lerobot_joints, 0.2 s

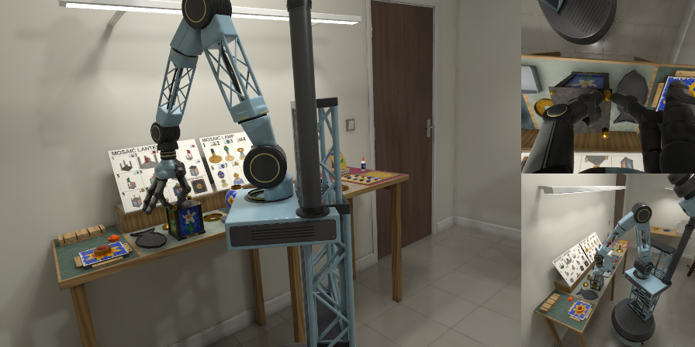R joints 2 11 -27 137 12 33 -75, 436 -189 154, 2 1 -100, 81 59 3, 13, tips 0 -21 175, 30 108 170, 0 16 178, -30 103 172. Torso joints 521. Base. Camera 20 1084 502, 5 -98 -20, -100 -4 -9
{"j1.pos": 2.0, "j2.pos": 11.3, "j3.pos": -27.5, "j4.pos": 137.1, "j5.pos": 12.0, "j6.pos": 32.6, "j7.pos": -75.2, "grip.pos": 9, "thumb_x.pos": 0.0, "thumb_y.pos": -21.0, "thumb_z.pos": 175.3, "index_x.pos": 30.3, "index_y.pos": 108.1, "index_z.pos": 170.2, "middle_x.pos": 0.0, "middle_y.pos": 15.8, "middle_z.pos": 177.9, "ring_x.pos": -30.3, "ring_y.pos": 103.4, "ring_z.pos": 172.1, "t1.pos": 521.2, "forward.pos": 0.0, "left.pos": 0.0, "turn_left.pos": 0.0}

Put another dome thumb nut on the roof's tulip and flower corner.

{"j1.pos": -0.9, "j2.pos": 10.9, "j3.pos": -31.0, "j4.pos": 138.1, "j5.pos": 15.1, "j6.pos": 30.8, "j7.pos": -55.1, "grip.pos": 0, "thumb_x.pos": 0.0, "thumb_y.pos": -16.6, "thumb_z.pos": 173.9, "index_x.pos": 30.3, "index_y.pos": 113.0, "index_z.pos": 166.5, "middle_x.pos": 0.0, "middle_y.pos": 9.7, "middle_z.pos": 175.7, "ring_x.pos": -30.3, "ring_y.pos": 103.4, "ring_z.pos": 172.1, "t1.pos": 521.1, "forward.pos": 0.0, "left.pos": -0.1, "turn_left.pos": 0.0}
